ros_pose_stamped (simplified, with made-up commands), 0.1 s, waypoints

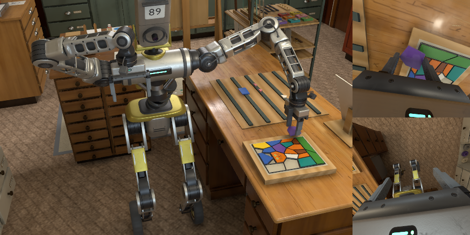R 318 -126 352, 0 0 -100, 0 -100 0, 110. L 303 538 71, -1 1 -100, 100 4 -1, 61. Base. Camera 1397 -177 931, -83 16 -54, 22 98 -5
right_pose: {position: {x: 0.3177, y: -0.1263, z: 0.3518}, orientation: {x: 1.000, y: 0.000, z: 0.000, w: 0.000}}
right_gripper: {position: 0.1100}
left_pose: {position: {x: 0.3026, y: 0.5383, z: 0.0711}, orientation: {x: -0.693, y: -0.721, z: 0.000, w: 0.004}}
left_gripper: {position: 0.0608}
base: {forward: 0.0000, left: 0.0000, turn_left: 0.000}

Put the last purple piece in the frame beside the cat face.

right_pose: {position: {x: 0.3178, y: -0.1257, z: 0.3518}, orientation: {x: 1.000, y: 0.000, z: 0.000, w: 0.000}}
left_pose: {position: {x: 0.3407, y: 0.5166, z: 0.0725}, orientation: {x: -0.682, y: -0.731, z: 0.000, w: 0.003}}
left_gripper: {position: 0.0580}
base: {forward: -0.0002, left: 0.0000, turn_left: 0.000}
